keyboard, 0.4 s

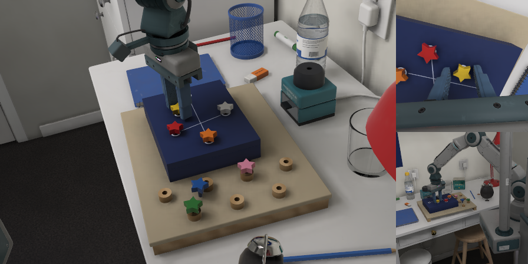R -81 464 678, 0 100 0, -57 0 82, 36. Camera 554, -6 61 79, 100 10 0

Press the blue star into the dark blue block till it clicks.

> d9 r26 s44 q3
